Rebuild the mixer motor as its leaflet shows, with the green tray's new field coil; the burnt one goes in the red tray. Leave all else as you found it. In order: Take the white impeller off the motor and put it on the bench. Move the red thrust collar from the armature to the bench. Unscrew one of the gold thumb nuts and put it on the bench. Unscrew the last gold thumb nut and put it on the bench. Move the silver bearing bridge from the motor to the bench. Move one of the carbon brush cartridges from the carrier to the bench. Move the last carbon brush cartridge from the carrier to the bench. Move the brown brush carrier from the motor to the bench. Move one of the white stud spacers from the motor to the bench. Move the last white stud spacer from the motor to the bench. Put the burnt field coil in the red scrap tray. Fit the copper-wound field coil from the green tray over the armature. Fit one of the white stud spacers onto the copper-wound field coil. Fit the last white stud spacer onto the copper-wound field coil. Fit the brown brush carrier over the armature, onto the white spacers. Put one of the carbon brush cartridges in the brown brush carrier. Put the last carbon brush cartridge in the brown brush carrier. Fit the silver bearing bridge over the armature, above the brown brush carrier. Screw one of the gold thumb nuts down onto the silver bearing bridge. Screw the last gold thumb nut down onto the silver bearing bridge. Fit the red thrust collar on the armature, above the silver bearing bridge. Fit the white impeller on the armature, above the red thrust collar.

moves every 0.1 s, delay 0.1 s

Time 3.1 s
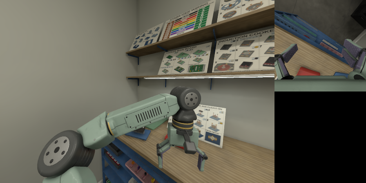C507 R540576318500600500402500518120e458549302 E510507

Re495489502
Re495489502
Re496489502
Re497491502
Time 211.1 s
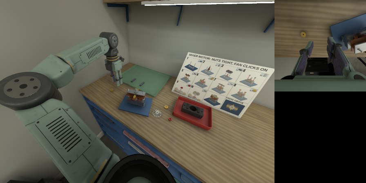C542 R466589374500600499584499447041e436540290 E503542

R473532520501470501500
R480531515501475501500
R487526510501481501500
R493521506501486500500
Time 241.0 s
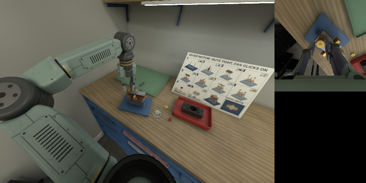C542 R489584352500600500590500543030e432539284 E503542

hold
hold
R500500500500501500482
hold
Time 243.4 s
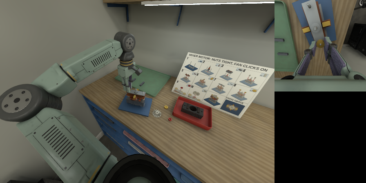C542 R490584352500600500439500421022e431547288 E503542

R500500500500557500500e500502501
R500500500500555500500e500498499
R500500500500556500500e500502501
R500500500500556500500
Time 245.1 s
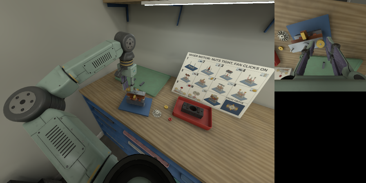C542 R490584352500600500414500551033e431551289 E503542

R501488499500497500500
R509484499500480500500e507480499
R519483497500462500500e512471499
R529487495500453500500e516468500
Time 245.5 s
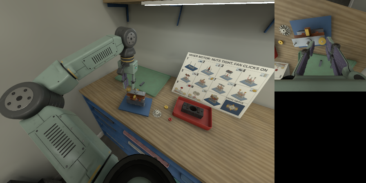C542 R492579352500600500405500532033e432547289 E503542

R537493494500449500500
R540498493500449500500
R542501492500450499500e519484511
R544505492500449499500e518497519
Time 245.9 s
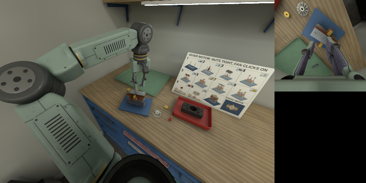C542 R508576349499600500409499460033e440533290 E503542

R544509493501449499500e518505525
R544513493501449500500e519510528
R543515492500450500500e521508526
R543521492500449499500e522516530
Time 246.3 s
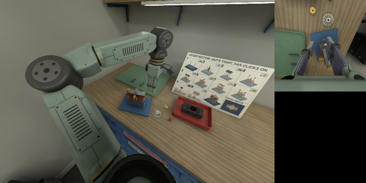C542 R527581345499600500461500408033e448533300 E503542

R542527493500449499500e521525532
R539533493500451499500e521523528
R533538494500454499500e519524524
R523536496501463499500e513519517
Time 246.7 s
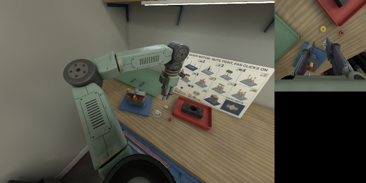C542 R544593342500600499532500405033e458541313 E503542

R515534497501472499500
R507528498500482500500
R503520500500489500500
R501513500500493499500
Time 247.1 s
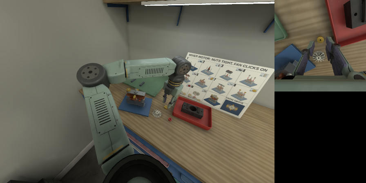C542 R550607341500600500564500423033e463547318 E503542

R500507500500497499500
R499504500500499500500
hold
R500500500
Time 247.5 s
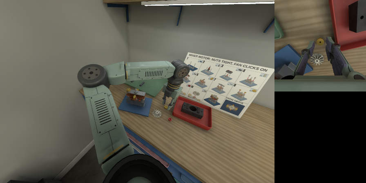C542 R550610341500600500568500426033e463548318 E503542

hold
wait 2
R500507500500500500503
R500513500
R500512500
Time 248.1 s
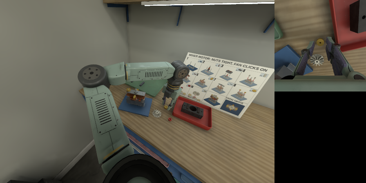C542 R550612341500600500568500426036e463549319 E503542

R500507500
R500503500
hold
hold
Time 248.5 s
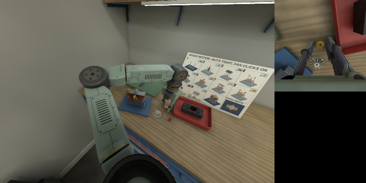C542 R550614341500600500568500426036e463550319 E503542

R500500500500500500477
hold
hold
hold
hold
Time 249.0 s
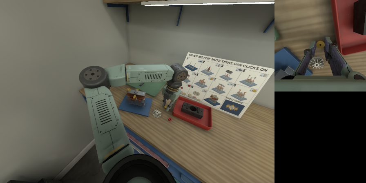C542 R550614341500600500568500426023e463550319 E503542

hold
hold
hold
hold
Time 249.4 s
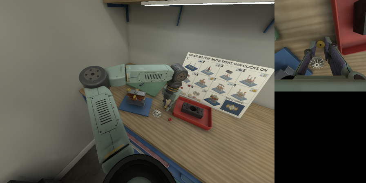C542 R550614341500600500568500426022e463550319 E503542

R500497500
R500493500500498500500
R498480500500491500500
R495468501500481500500e497485492
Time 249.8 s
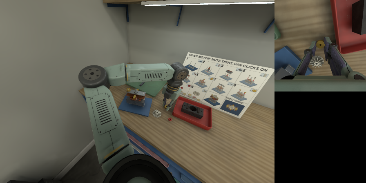C542 R550612341500600500570500428022e463549319 E503542

R487458501500468500500e491489490
R480455502500457500500e487488487
R474459503500450500500e483490485
R470466503499447500500e482485480
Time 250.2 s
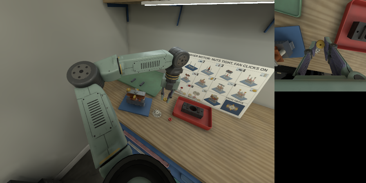C542 R544594342501600501596499472022e459544314 E503542

R466472503499444500500e480491480
R465477503499444501500e481490479
R466483503499446501500e482493480
R467486504500445501500e482494480
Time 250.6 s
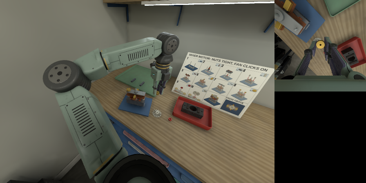C542 R529582343500600500586500552022e450539305 E503542

R468490503500445500500e483494479
R470493503500446500500e485497482
R475498503500452500500e488497484
R482502502500460500500e493492485
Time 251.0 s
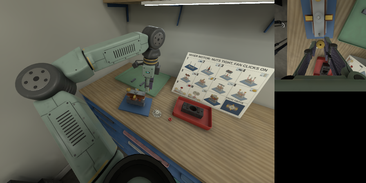C542 R516578345501600500523500597022e443537297 E503542

R490503501500471501500
R495502500500482501500
R498502500500492500500
hold
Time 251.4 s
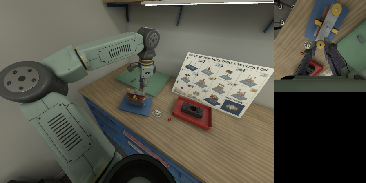C542 R512580345500600500485500599022e441534292 E503542

hold
R501500500500500500500
hold
hold
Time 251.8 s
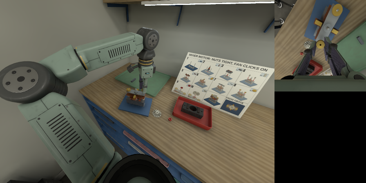C542 R512580345500600500484500599022e441534291 E503542

R500501500
R500503500
R500505500
R500506500
R501507500
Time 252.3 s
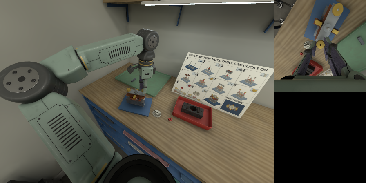C542 R512581345500600500484500599022e441534291 E503542

R500507500
R500506500
R500504500
hold
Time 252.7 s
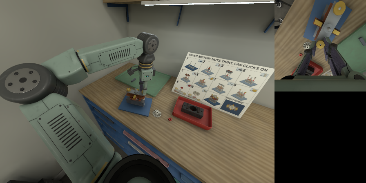C542 R512584345500600500484500599022e440535292 E503542

hold
R500501500500524500500
R500501500500549500500
R500501500500560500500e496529516
